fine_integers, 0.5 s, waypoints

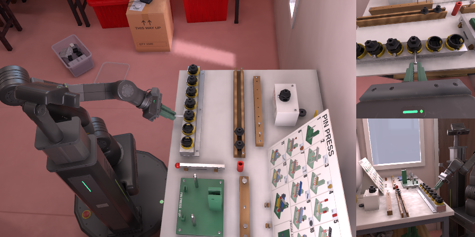R 28 -344 48, -16 -69 -71, -98 22 0, 9. Base. Camera -758 -384 1155, 57 1 -82, -13 -99 -11
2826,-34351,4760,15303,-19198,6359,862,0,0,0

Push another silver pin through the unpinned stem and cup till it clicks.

2473,-35587,4855,15301,-19173,6361,30,-2,-13,-3
